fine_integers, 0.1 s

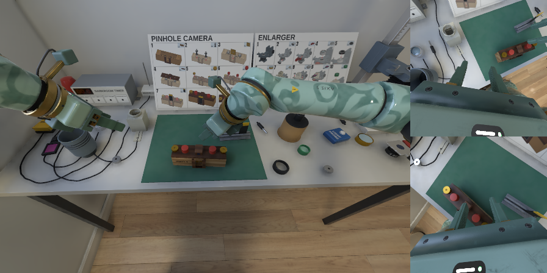R 537 2 115, 30 41 -86, 80 -59 0, 49. L 487 249 193, 46 -29 -84, -53 -85 0, 49. Base. Head 2 49. Camera 205 3 472, 65 2 -76, 4 -100 0
53699,240,11492,-25168,-12692,-6855,4918,48694,24882,19294,27628,-7975,8151,4933,0,0,0,362,8557

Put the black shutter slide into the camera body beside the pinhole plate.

56372,-4400,11442,-27299,-9300,-7366,5217,48697,24889,19290,27636,-7974,8150,4933,-1,-7,0,364,8558
